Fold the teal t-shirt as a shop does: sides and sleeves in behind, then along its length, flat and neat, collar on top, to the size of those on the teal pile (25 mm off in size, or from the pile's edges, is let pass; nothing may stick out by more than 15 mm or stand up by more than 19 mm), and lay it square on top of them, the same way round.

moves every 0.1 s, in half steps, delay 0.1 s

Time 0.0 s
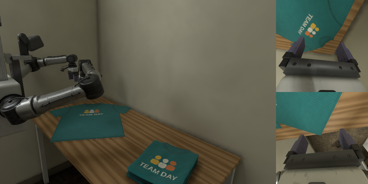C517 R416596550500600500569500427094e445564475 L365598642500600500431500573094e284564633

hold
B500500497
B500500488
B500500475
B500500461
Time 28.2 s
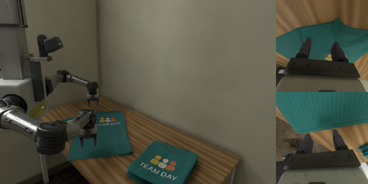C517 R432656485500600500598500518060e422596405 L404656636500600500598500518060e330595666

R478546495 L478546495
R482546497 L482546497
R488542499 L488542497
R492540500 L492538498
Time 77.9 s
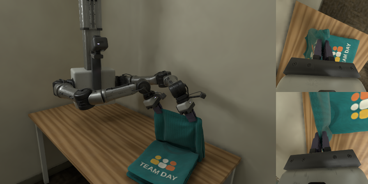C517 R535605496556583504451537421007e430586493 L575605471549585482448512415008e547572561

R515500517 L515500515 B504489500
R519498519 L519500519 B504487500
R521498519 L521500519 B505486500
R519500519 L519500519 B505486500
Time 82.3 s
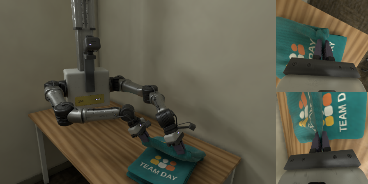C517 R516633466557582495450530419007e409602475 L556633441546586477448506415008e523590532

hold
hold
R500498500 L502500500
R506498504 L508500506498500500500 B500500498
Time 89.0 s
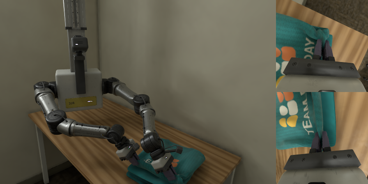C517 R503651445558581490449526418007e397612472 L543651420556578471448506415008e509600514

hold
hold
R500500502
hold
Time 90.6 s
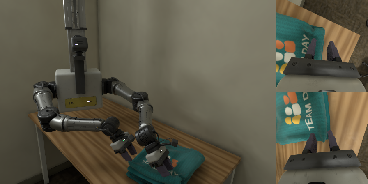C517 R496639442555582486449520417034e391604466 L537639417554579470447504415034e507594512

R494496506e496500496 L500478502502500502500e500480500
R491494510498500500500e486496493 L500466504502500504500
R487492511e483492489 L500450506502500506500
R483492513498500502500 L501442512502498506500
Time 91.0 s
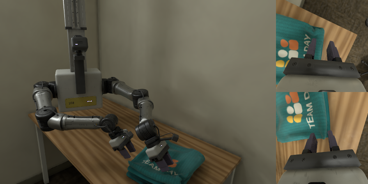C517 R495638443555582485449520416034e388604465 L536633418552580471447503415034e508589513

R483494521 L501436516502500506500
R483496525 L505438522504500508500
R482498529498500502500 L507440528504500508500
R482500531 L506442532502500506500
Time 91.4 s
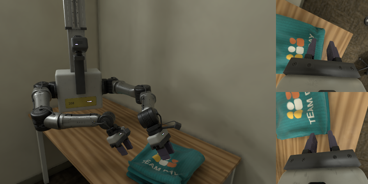C517 R491637448554583485449518416034e384603463 L537620422548583472447502415034e512582517

R482502535 L508446540502500506500
R482504539498500500500 L508446544504500508500
R482506539 L510452549504498508500e534468542
R484508539498500502500 L510456549502498508500e534468542
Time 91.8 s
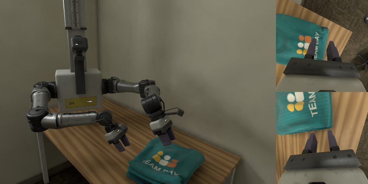C517 R487637456554582483448516416034e380604461 L539607432543586474448501415034e520576525

R488508535 L510464545502500506500
R490508530 L508472536502500504500
R493508520 L505482526502500502500
R495504512 L503490516502500502500
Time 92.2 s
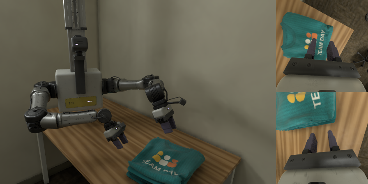C517 R485639462553583482448516416034e379604461 L540601439541588475448500415034e525572532

hold
R500500502 L502498502
R500500500
hold
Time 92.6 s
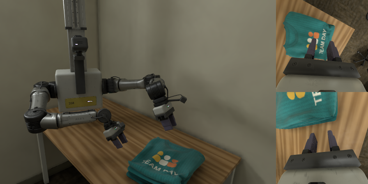C517 R484639463553583482448516416034e379605461 L541600440540588475448500415034e526572533

L500500500500500500521
L504502500
L508504502
L516508509502500502500
L523510513
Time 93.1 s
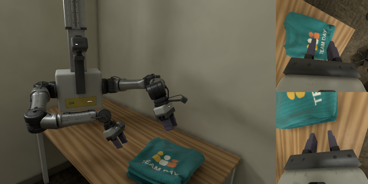C517 R484639463553583483448516416034e379605461 L542601441539589476448500415044e526572533

L531516516502500504500
L537522518502500506500
L545528522504500506500
L549532525504500506500
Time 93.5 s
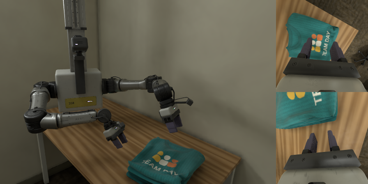C517 R484639463553583483448516416034e379605461 L550605445536590477448500415055e529575536

L553540529504500506500
L555546529506500508500
L553550527506500508500
L549552525506500508500
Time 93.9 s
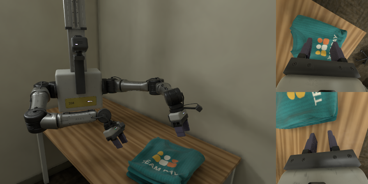C517 R484639464553583483448516416034e379605461 L561614451531593481448500415055e533580540

L545556524506500508500e508520508
L541560522506500508500
L535562518506500508500
L529564516506500508500
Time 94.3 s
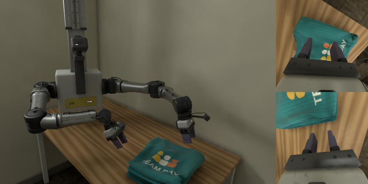C517 R484639464553583483448516416034e379605461 L570627455525596485448500415055e534586540

L523566513504500508500
L519568513504500508500
L516566509506500506500
L512560507506500506500
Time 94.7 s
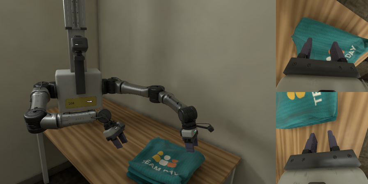C517 R484639464553583483448516416034e379605461 L574641458519597488448500415055e533593538

L506552504504500506500
L504546502502500504500
L502536502502500504500
L500528502
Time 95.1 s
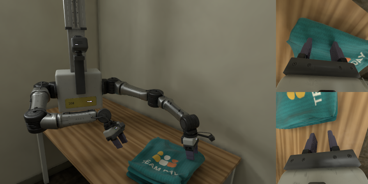C517 R484639463553583483448516416034e379605461 L575651459515598490448500415055e531598536

L500520500
L500512500
hold
L500502500
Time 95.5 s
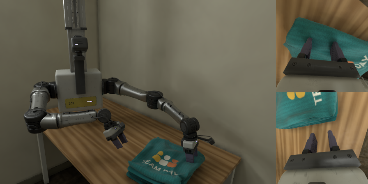C517 R484639463553583483448516416034e379605461 L575653459515598490448500415055e531600535

hold
L500502500502500502500
hold
L500500500500500500500
L500500500
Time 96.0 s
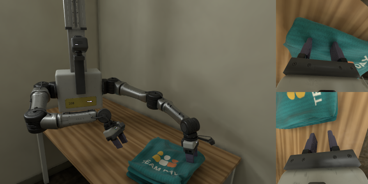C517 R484639463553583482448516416034e379605461 L575654459514599491448500415055e530600535

hold
hold
hold
L498500502
L494502506
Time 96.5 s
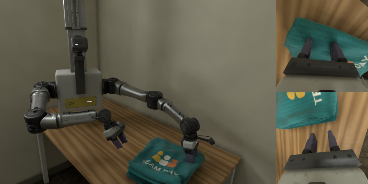C517 R484639463553583482448516416034e379605461 L575654459514598491448500415055e530600535

L492502508
L488502507
L488500507e511488519
L486500507e511488519
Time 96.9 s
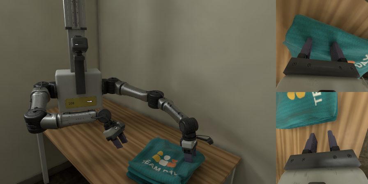C517 R484639463553583483448516416034e379604461 L573654460515598491448500415055e533599539

L488500507
L488502507
L486498507
L488500507
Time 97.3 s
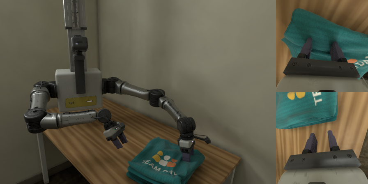C517 R484639463553583483448516416034e379604461 L570654462515598491448500415055e535598542

L490500507
hold
L496500502
hold
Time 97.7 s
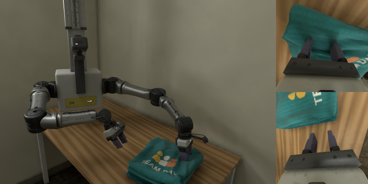C517 R484639463553583483448516416034e379604461 L569654463515598491448500415055e536598544

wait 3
L498496500
L498490500
L500478500
L500470498
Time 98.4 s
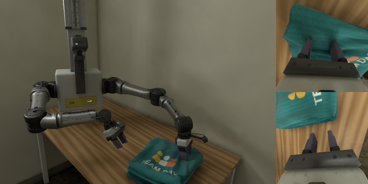C517 R484639463553583483448516416034e379604461 L568652463515598491448500415055e536597544

L500458496
L498450494500500498539
L498442492
L497440490
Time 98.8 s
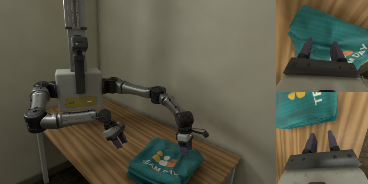C517 R484639463553583483448516416034e379604461 L568643462515598491448500415055e536593544

L497440486498500500500
L495442482498500498500
L493442478
L491444476
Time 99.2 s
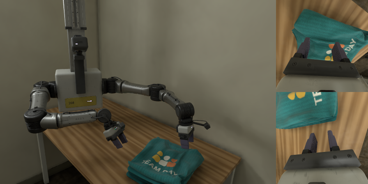C517 R484639464553583483448516416034e379604461 L567631459516598490448500415076e534587540

L491446472
L492448470
L490452469498500498500
L490458469
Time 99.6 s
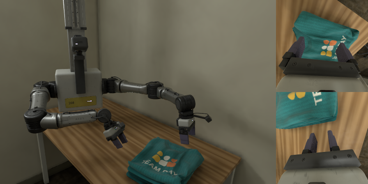C517 R484639463553583482448516416034e379604461 L566619453516598490448500415094e528583533

L491464474
L493474478
L495482486
L497490490
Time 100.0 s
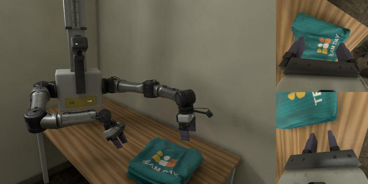C517 R484639463553583482448515416034e379604461 L564612447517598489448499415094e522579526

L500496496
hold
hold
R502500498500500500521 L498500498500500498461
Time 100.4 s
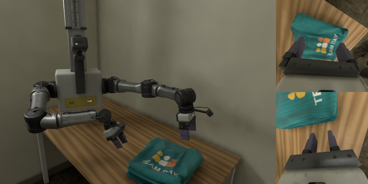C517 R484639463553583483448516416034e379604461 L564611447517598489448500415094e520579524

R502498496 L494502494
R506496492 L491504488498500498500
R509494486 L487506483498500496500
R513492483500500502500 L481508479496500494500
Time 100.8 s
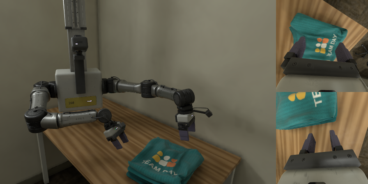C517 R486638461553583483448516416055e380604461 L561612444520597488448500415076e519579523

R517492479 L477510473496500494500
R519492475 L474514469496500494500
R522494471 L470518464496500492500e481502485
R522494469500500502500 L468522460495500490500
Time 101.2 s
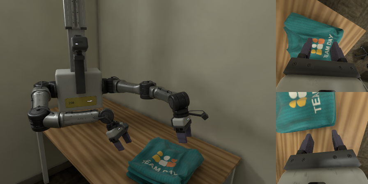C517 R489637457552583483448515416055e383603462 L556615438524596486448500415055e517581521

R524496471 L468524460493500490500
R524498471500500502500 L470528462493500490500
R521502473e525490511 L472532465495500488500
R521504475 L472534467495500488500
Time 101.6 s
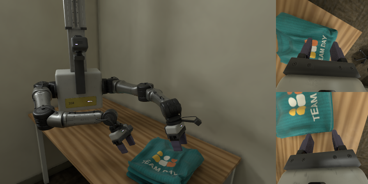C517 R495637450551584483448514416055e389602465 L549622429533592481448501415055e513583517

R519508477500500502500 L474534469495500490500
R517512479 L477536471495502490500
R517516481 L481540473495502488500
R513518481498500502500 L483542477493500488500
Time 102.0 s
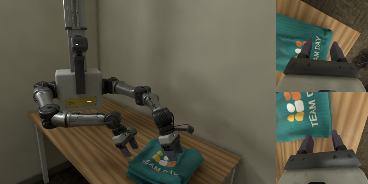C517 R498639446550585483448514416055e394602468 L545629424539589477447502415055e510588514

R513520485 L481546479493500490500
R513524487 L485548481495500490500
R513528489500500502500 L489548483495500490500
R509530490 L491548486495500490500
